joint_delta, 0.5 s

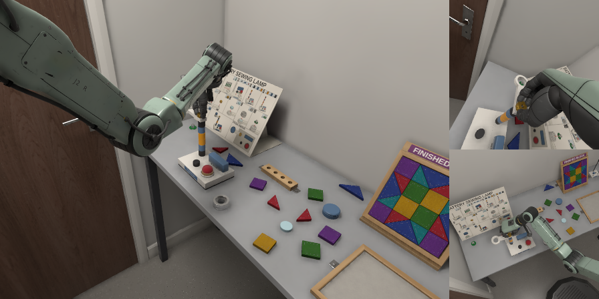R joints 1 31 79 29 -84 -46, 723 105 221, 1 2 -100, 65 76 2, 16, tips 18 39 148, 32 73 150, 8 74 149, -13 50 71. Torso joints 837. Base. Camera -82 -475 704, 72 43 -54, 52 -85 2

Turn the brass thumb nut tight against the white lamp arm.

R443435608294574845485t506523493i496486495m500490496r500501497 B500500500
